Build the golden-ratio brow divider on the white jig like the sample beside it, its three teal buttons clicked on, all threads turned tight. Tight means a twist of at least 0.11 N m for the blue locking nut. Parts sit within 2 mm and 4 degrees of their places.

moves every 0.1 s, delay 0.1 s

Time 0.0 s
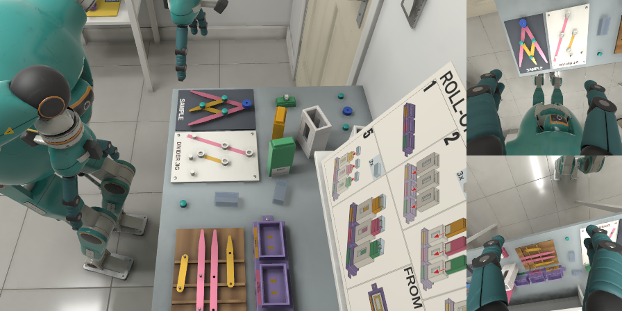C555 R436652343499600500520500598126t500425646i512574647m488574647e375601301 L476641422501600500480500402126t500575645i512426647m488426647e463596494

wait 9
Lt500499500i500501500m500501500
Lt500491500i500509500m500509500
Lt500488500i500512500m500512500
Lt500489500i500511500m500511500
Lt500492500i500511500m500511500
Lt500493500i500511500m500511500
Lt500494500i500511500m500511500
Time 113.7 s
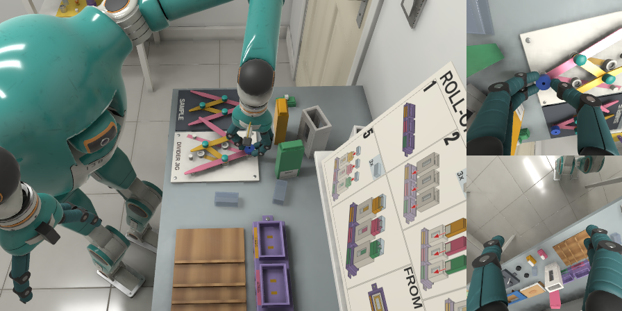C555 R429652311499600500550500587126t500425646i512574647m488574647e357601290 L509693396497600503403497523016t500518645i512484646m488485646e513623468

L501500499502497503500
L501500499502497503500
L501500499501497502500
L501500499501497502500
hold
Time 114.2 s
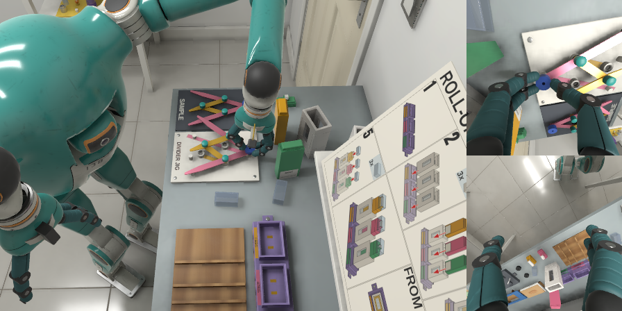C555 R429652311499600500550500587126t500425646i512574647m488574647e357601290 L509693395493600505402492517016t500517645i512485646m488485646e514624466

L500500500
hold
hold
L500500500500498500500
L500500499501495499500e499495498
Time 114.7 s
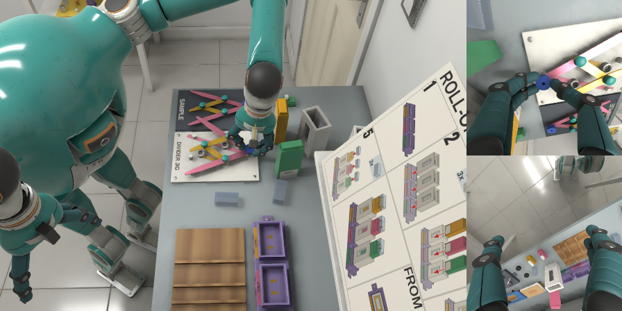C555 R429652311499600500550500587126t500425646i512574647m488574647e357601290 L509693395492600506402491516016t500517645i512485646m488485646e514624466

L500500499502491499500
L500500499502488499500
L500500500501487499500
L500500500501487498500
L500500499501490499500
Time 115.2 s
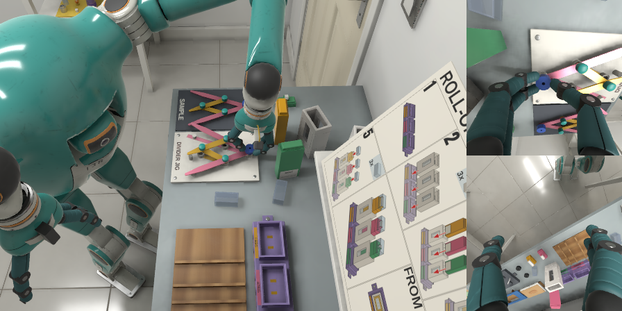C555 R429652311499600500550500587126t500425646i512574647m488574647e357601290 L509693395493600507400493497016t500517645i512485646m488485646e513622465

L500500499501494499500
L500500500501496500500
hold
hold
hold
hold
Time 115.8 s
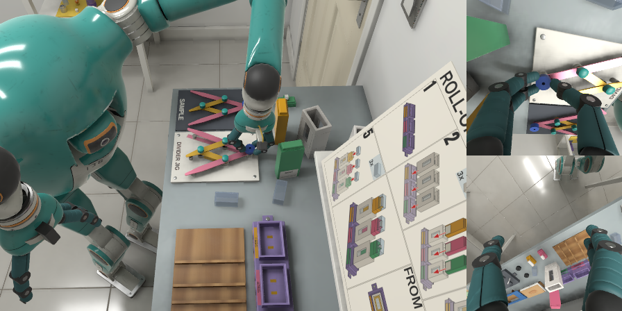C555 R429652311499600500550500587126t500425646i512574647m488574647e357601290 L509693395493599508401494487016t500517645i512485646m488485646e513622465

L500500500498500499500
L500500500496500498500
L500500501495500498500
L500501501496500498500
L500501501496500499500
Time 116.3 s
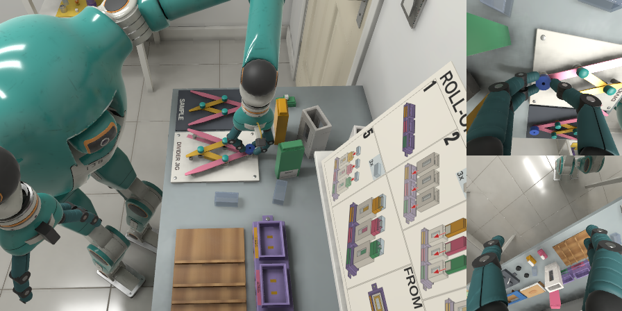C555 R429652311499600500550500587126t500425646i512574647m488574647e357601290 L509693396496600502401496488016t500517645i512485646m488485646e513622467

L500500501496500499500
L500500501497500499500
L500501500498500499500
hold
hold
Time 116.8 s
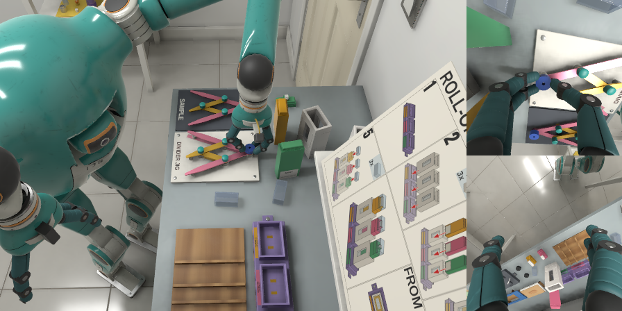C555 R429652311499600500550500587126t500425646i512574647m488574647e357601290 L509694396498600497401498488016t500517645i512485646m488485646e512622471

hold
Lt500494498i500504499m500504499
Lt500499500i500501500m500501500
Lt500502500i500498500m500498500
Lt500502500i500497500m500497500
Lt500503500i500496500m500496500
Lt500503500i500496500m500496500
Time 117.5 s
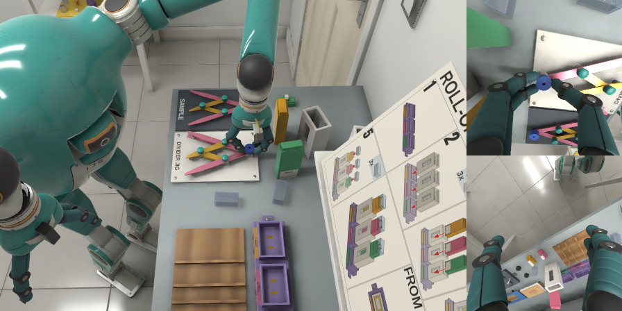C555 R429652311499600500550500587126t500425646i512574647m488574647e357601290 L509694396498600497401497488020t500520646i512483646m488483647e512622471

hold
Li500498500m500497500
hold
Li500499500
L500499500501495499500
L499498499503486497500
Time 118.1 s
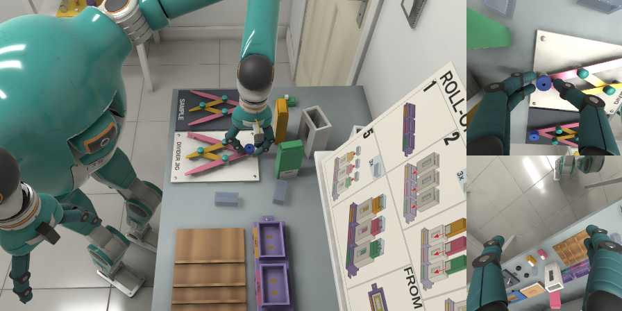C555 R429652311499600500550500587126t500425646i512574647m488574647e357601290 L509694396498600497401497488027t500523646i512479647m488478647e512622471

L499498499504472497500e500493490
L500499499503457498500
L501499499501448499500e499494495
L501500499500445500500
L501500499500445500500
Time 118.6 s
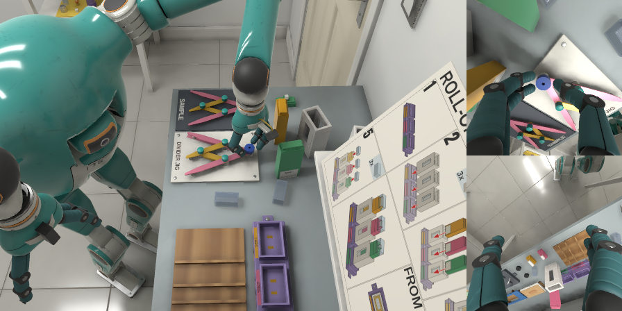C555 R429652311499600500550500587126t500425646i512574647m488574647e357601290 L509693395502600501426502432028t500523646i512478647m488478647e512619468

L501500500500445500500e498493498
L502500500500445500500
L502500500500444500500
L501500501500444500500
L501500501500444500500e498495500
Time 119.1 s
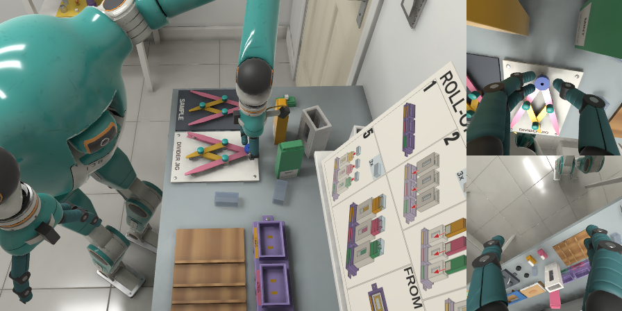C555 R429652311499600500550500587126t500425646i512574647m488574647e357601290 L509693395500600502522502402028t500523646i512478647m488478647e511617467

L501500501500445500500
L501500501500445500500
L500500502500444500500e497493501
L500500501500444500500
L500499501500445500500
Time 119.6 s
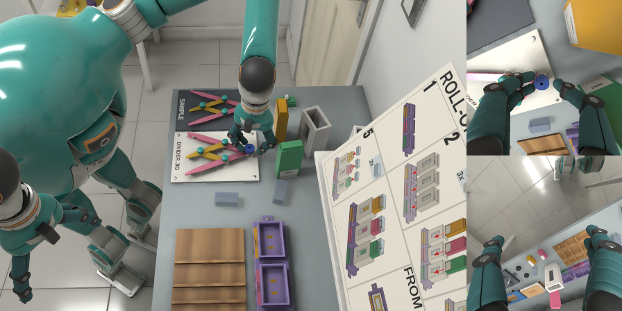C555 R429652311499600500550500587126t500425646i512574647m488574647e357601290 L510693396499600501596501471028t500523646i512478647m488478647e510614468

L500500502500445500500e497494501
L499500501500445500500
L499501501500445500500
L499501501500452500500
L499501500500465501500e498494498
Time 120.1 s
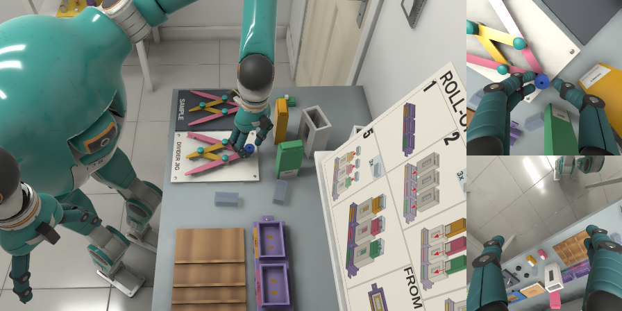C555 R429652311499600500550500587126t500425646i512574647m488574647e357601290 L510693396500600499573501569028t500523646i512478647m488478647e509612468

L499500500500479501500
L500500500
hold
hold
hold
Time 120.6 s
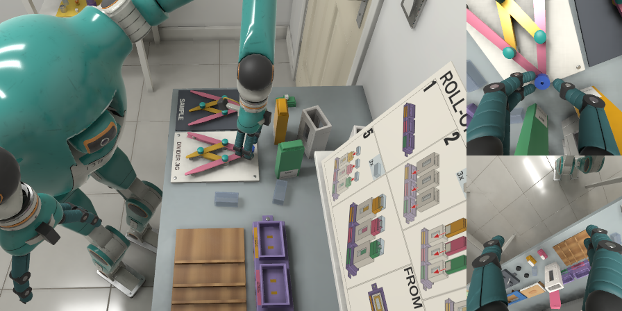C555 R429652311499600500550500587126t500425646i512574647m488574647e357601290 L509693397499600498545502590028t500523646i512478647m488478647e508610468

Lt500495500i500505500m500505500
hold
Lt500495500i500505500m500505500
Lt500495500i500501500m500505500
Lt500499500m500505500
Lt500499499i500502499m500501499
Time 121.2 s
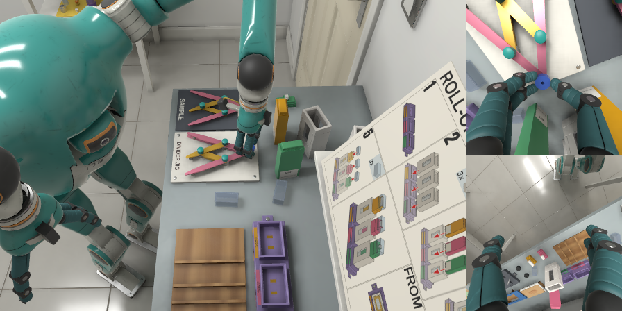C555 R429652311499600500550500587126t500425646i512574647m488574647e357601290 L509693397499600498545502589019t500518646i512481647m488483647e508610468

Lt500496498i500505498m500503498
Lt500493497i500506498m500504498
Lt500495498i500504499m500503499
Li500504499m500503499
hold
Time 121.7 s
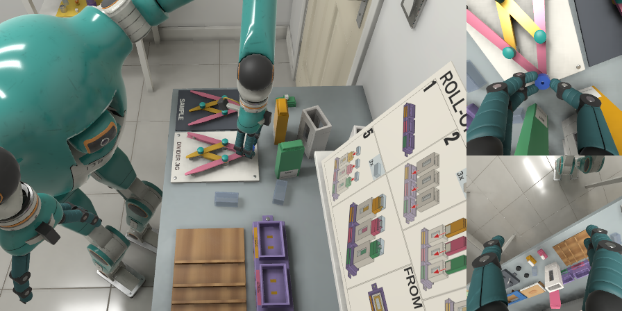C555 R429652311499600500550500587126t500425646i512574647m488574647e357601290 L509693397499600498545502589017t500517645i512482646m488484646e508610468

Li500505499m500504499
Lt500495499
L500500500500504500500
L500500500500513500500
L500500500500527500500
L501500499500541500500
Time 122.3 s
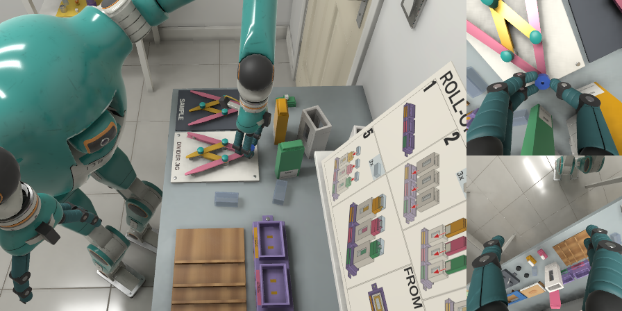C555 R429652311499600500550500587126t500425646i512574647m488574647e357601290 L509693397499600499557502582017t500517645i512482647m488484646e509610468

L501500499500550500500t500494498
L501500499500552500500m500505499e502504498
L501500499500553500500i500506498
L501500499500553500500m500505498
L501500499499553500500e502505499
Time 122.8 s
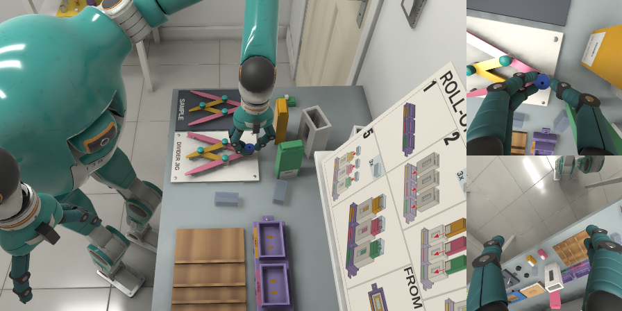C555 R429652311499600500550500587126t500425646i512574647m488574647e357601290 L510693396498600501600502502017t500517645i512482647m488484647e510613467

L500500499499553500500
L500500499500553500500
L500500499500553500500e501502498
L500500499499553500500
L500500499499553500500
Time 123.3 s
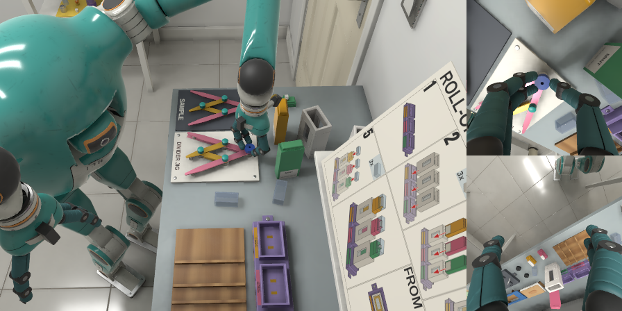C555 R429652311499600500550500587126t500425646i512574647m488574647e357601290 L509693395499600502555502417017t500516645i512482647m488483646e511616467

L500500500500553500500
L500500500500553500500e501503500
L500500500499553500500
L500500500499553500500
L500500501500553500500e501503503
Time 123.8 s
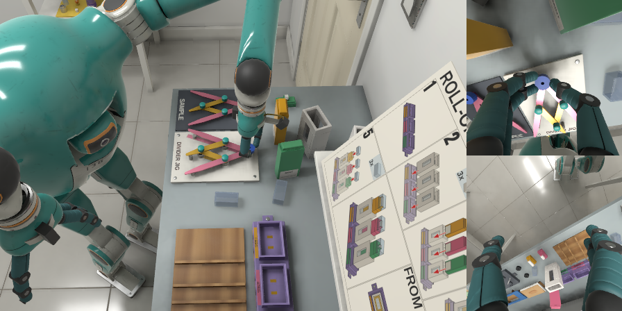C555 R428652311499600500550500587126t500425646i512574647m488574647e357601290 L509694395500600502459502409017t500517645i512482647m488484646e512619467

L500500501500553500500
L500500500499553500500
L500500501499553500500e500503505
L500500501500553500500
L500500501500553500500
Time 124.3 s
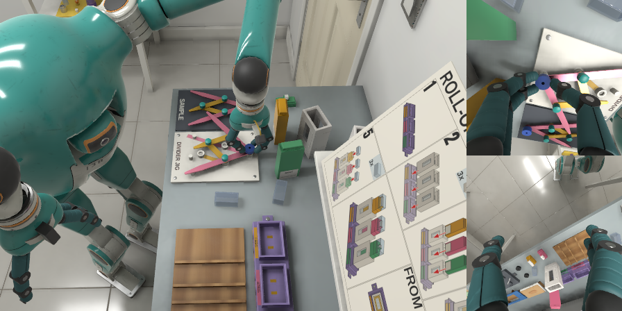C555 R429652311499600500550500587126t500425646i512574647m488574647e357601290 L508694396502600500401502486017t500517646i512483646m488484646e512621469

L501500500500554500500e500502503
L501500501499553500500
L501500501499546500500
L501500500500533500500
L500500500501520500500
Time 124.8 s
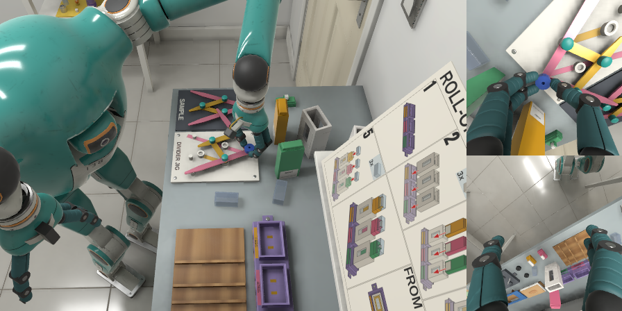C555 R429652311499600500550500587126t500425646i512574647m488574647e357601290 L509694396501600499429502570017t500517646i512483646m488484646e513623471

hold
hold
hold
L500500499501498501500t500490496i500507498m500506498
L501500499502496502500t500488495i500508498m500507498
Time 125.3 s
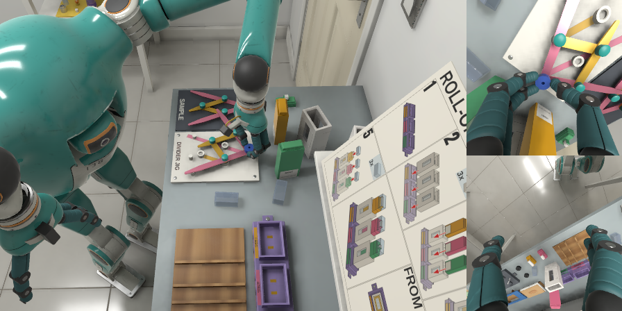C555 R429652311499600500550500587126t500425646i512574647m488574647e357601290 L509694396501600500437501578017t500517646i512483646m488484646e513624471

L501500498504493502500t500487495m500508498e501496490
L501499498506489502500i500509497
L501499498506485502500
L501501499505483501500
L500500499503481499500
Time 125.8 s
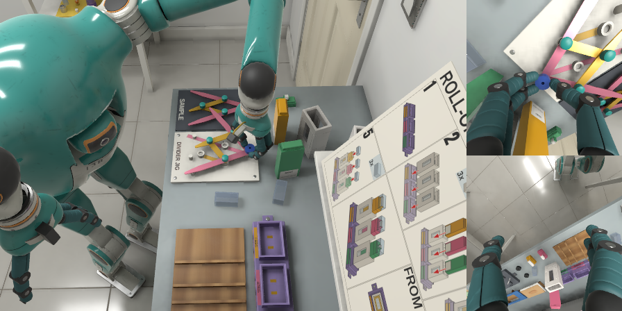C555 R429652311499600500550500587126t500425646i512574647m488574647e357601290 L509693396497600508423492564016t500516645i512483646m488485646e513623466

L500500499502478498500
L500500499501478498500
L500500499501480498500
L500500499501483498500e499496497
L500500499501487499500
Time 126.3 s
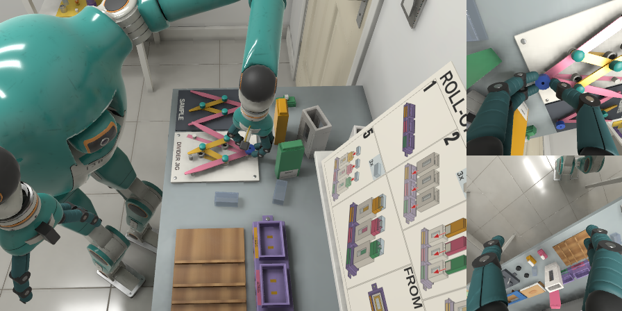C555 R429652311499600500550500587126t500425646i512574647m488574647e357601290 L509693396496599510405494529016t500516645i512483646m488485647e514622464

L500500500500491499500
L501500500500495499500
L501500500500498500500
L501500499500499500500
hold
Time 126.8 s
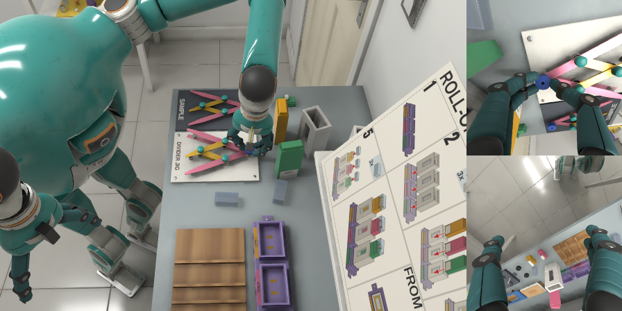C555 R429652311499600500550500587126t500425646i512574647m488574647e357601290 L509693395496599510402495517016t500516645i512483646m488485647e513621463

L500500500
hold
hold
hold
L500500500498500500500
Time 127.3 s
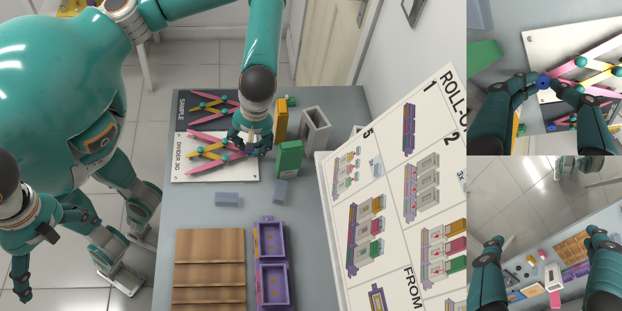C555 R429652311499600500550500587126t500425646i512574647m488574647e357601290 L509693395497599510402495517016t500516645i512483646m488485647e513621463

L500500501496500499500
L500501502495500499500
L500501502495500499500
L500501501496500498500
L500501501496500499500
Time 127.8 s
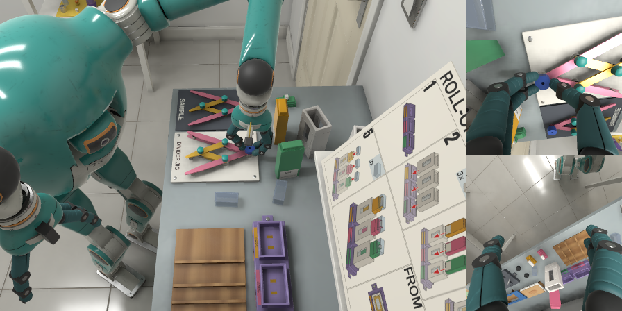C555 R429652311499600500550500587126t500425646i512574647m488574647e357601290 L508694396498600502402498518016t500516645i512483646m488485647e513622468

L500501501496500499500
hold
L500501501499500500500
hold
hold
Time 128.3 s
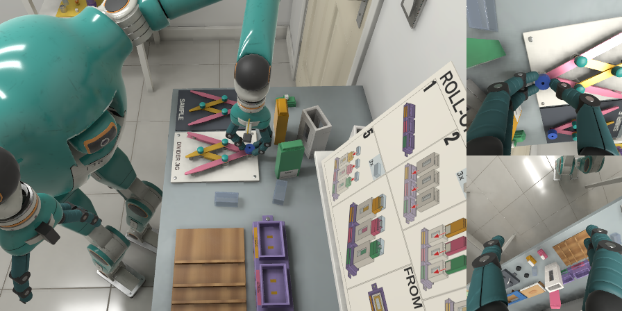C555 R429652311499600500550500587126t500425646i512574647m488574647e357601290 L508694396500600497402500518016t500516645i512483646m488485647e512622471

Lt500491497i500506498m500506498
Lt500497499i500502499m500502499
Lt500501500i500499500m500499500
Lt500502500i500498500m500498500
Lt500503500i500497500m500497500
Lt500504500i500496500m500496500
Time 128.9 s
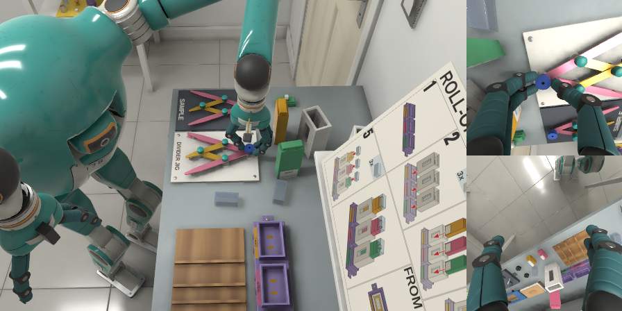C555 R429652311499600500550500587126t500425646i512574647m488574647e357601290 L508694396500600497402500518020t500519646i512481647m488483647e512622471

hold
Li500498500m500497500
L500499499500498500500t500501500
L500498498501491499500t500501500
L500497498503481498500m500499500
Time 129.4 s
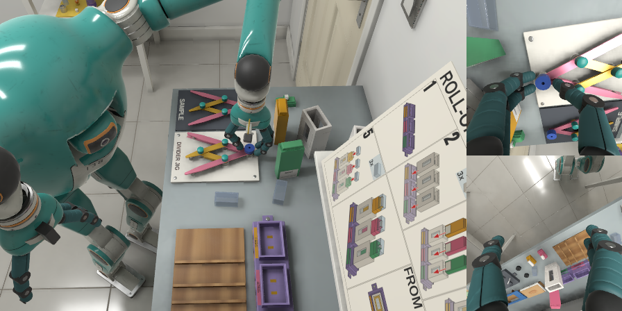C555 R429652311499600500550500587126t500425646i512574647m488574647e357601290 L508694396500600498401500515027t500522646i512478647m488479647e512622471

L500498498503465499500e500493493
L501499499501452500500
L501500499500448500500e499495496
L500501499501447500500
L501500499500446499500
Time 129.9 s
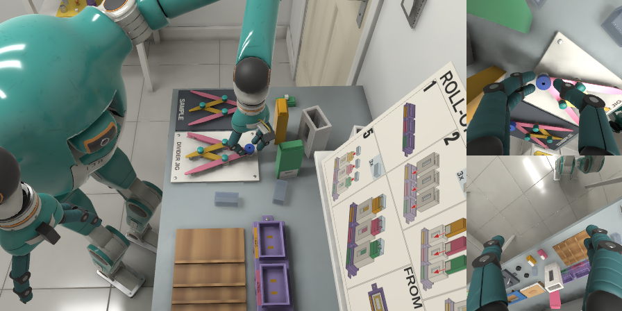C555 R429652311499600500550500587126t500425646i512574647m488574647e357601290 L509693395501600501419502441028t500523646i512478647m488478647e512619468

L501500500500446499500e498493499
L501499500500446500500
L501499499500446500500
L502500500500446500500
L502500501500446500500e498495499
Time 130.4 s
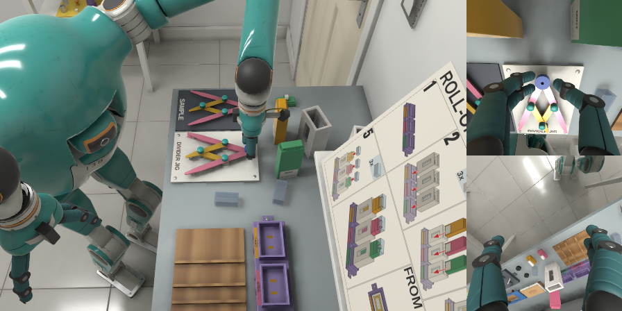C555 R429652311499600500550500587126t500425646i512574647m488574647e357601290 L509693395500600502508502400028t500523646i512478647m488478647e511617467

L501500501501446500500
L501500501500446500500
L501500501500446500500e497493501
L500500501500446500500
L500500501500446500500
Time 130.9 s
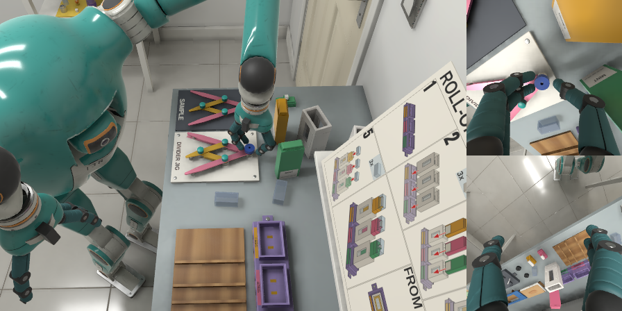C555 R429652311499600500550500587126t500425646i512574647m488574647e357601290 L510693396499600501590501455028t500523646i512478647m488478647e510614467

L500500502501446500500
L500500501501446500500e497492500
L499500501500446500500
L499500501500446500500
L499501501500448500500
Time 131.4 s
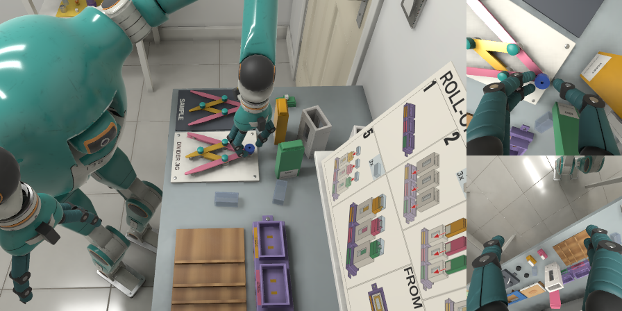C555 R429652311499600500550500587126t500425646i512574647m488574647e357601290 L510693396499600499584501554028t500523646i512478647m488478647e509611468

L499501500500460500500e498495499
L500501500500474500500
L500500500500487500500
hold
hold
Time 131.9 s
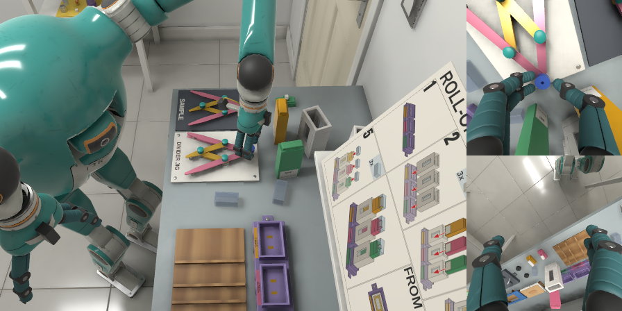C555 R429652311499600500550500587126t500425646i512574647m488574647e357601290 L509693396499600499544502590028t500523646i512478647m488478647e508610468

hold
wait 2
R499500500500498500500
R498500500500497500500
R497500500501496500500e497501500
R496499500501495500500e496501500
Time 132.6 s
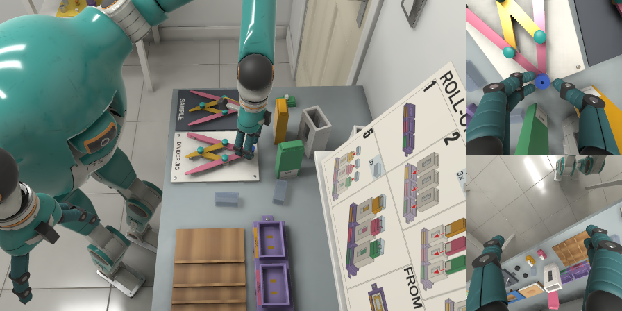C555 R428652311499600500547500588126t500425646i512574647m488574647e357601290 L509693397499600499545502589028t500523646i512478647m488478647e508609468

R495499500501494500500e496502499
R494500500501493500500e495503499
R494500500501492500500e495503499
R493500500501490501500e495504499
R493500500502489501500e495504499
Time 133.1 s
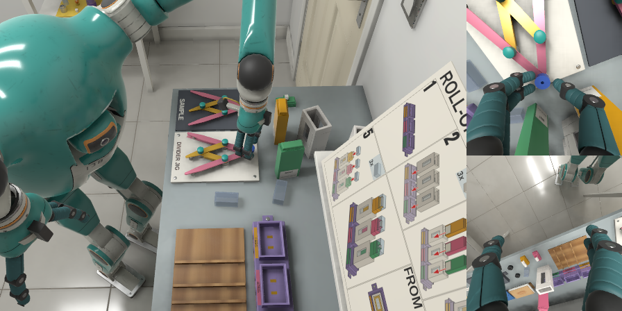C555 R425652311499600503534498594126t500425646i512574647m488574647e354603289 L509693396499600499545502589028t500523646i512478647m488478647e508609468

R492500501502488500500e494506498
R492500502502487500500e494506497
R491501502502485500500e494507497
R491502502503484500500e494507497 L500501500
R491502503503483500500e495507497
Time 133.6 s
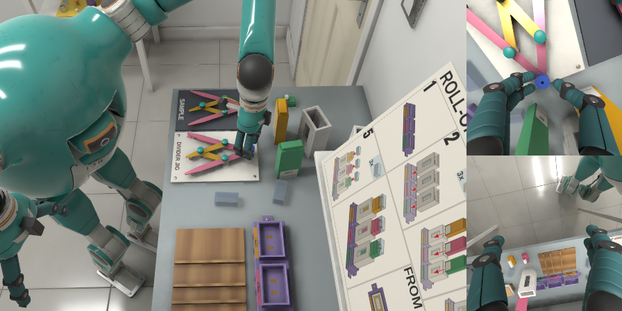C555 R420652312498600506509494599126t500425646i512574647m488574647e351606288 L509693397499600499545502589028t500523646i512478647m488478647e508609468

R491501504503481500500e496508497
R490502505503479500500e496509496
R490502505504478500500e497510495
R491502505504477500500e498509495
R491503506504476500500e499509495
